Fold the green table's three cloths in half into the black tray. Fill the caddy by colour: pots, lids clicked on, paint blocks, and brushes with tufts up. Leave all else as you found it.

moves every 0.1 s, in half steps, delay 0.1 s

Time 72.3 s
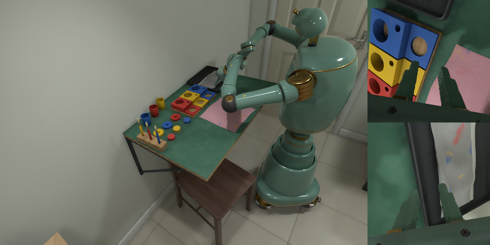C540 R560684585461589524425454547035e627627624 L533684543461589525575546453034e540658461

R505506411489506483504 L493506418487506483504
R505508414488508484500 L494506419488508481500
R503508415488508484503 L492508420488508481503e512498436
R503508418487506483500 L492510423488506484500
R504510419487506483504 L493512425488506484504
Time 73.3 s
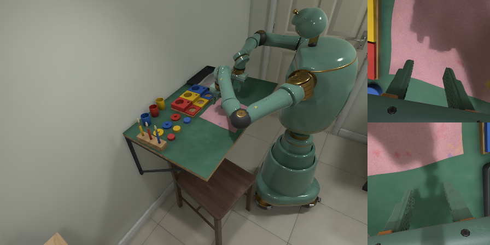C540 R560691542492599508423489563046e607632597 L529691504491599507577512438045e546655431

R500546447490502490500 L497546450492504489500
R500540460492502493500 L497540462492502493500
R501528472495502496500e494532479 L498530474494502495500
R502514486 L502514486
L501504494
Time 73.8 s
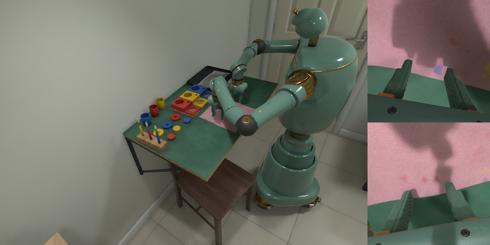C540 R560702529500600500424500565050e603643587 L528702491500600500576500435049e551657424

R500500500500500500500
hold
hold
R500504500 L502502499
R500510500 L503508500
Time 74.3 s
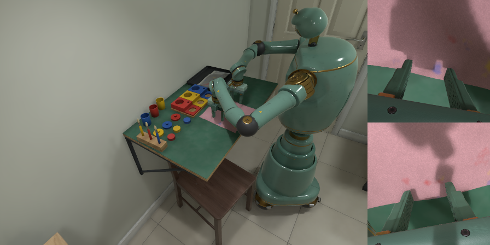C540 R560702529500600500424500565050e603643587 L528702491500600500576500435049e551657423

R500516500 L502516499
R500518500 L503520498
R500518500 L503520498
R500518500 L503518498
R500514500 L502512499
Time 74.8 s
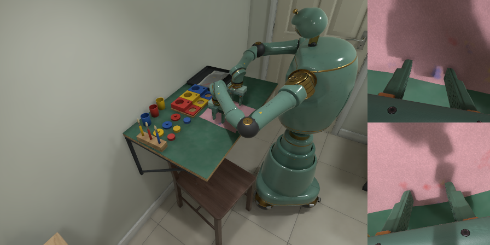C540 R560707529500600500424500565050e603646586 L528707490500600500576500435049e552660423

R502510499 L502508499
L502504499
hold
hold
R500504500500500500493 L502504499500500500493
hold
